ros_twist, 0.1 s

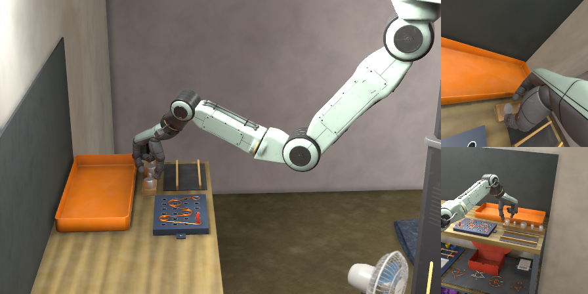R 703 324 71, 4 1 -100, 99 14 4, 25, tips 19 25 149, 20 85 150, 8 53 89, -13 49 80. Base. Camera -827 1515 915, 67 -65 -37, -70 -72 0

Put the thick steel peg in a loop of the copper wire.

twist: {linear: {x: 0.000, y: 0.001, z: -0.040}, angular: {x: 0.00, y: 0.00, z: 0.00}}
gripper: {position: 0.023}
thumb: {thumb_x: 0.000, thumb_y: 0.000, thumb_z: 0.000}
index: {index_x: 0.009, index_y: -0.010, index_z: 0.000}
middle: {middle_x: 0.000, middle_y: 0.000, middle_z: 0.000}
ring: {ring_x: 0.000, ring_y: 0.000, ring_z: 0.000}
cmd_vel: {linear: {x: 0.000, y: 0.000}, angular: {z: 0.00}}
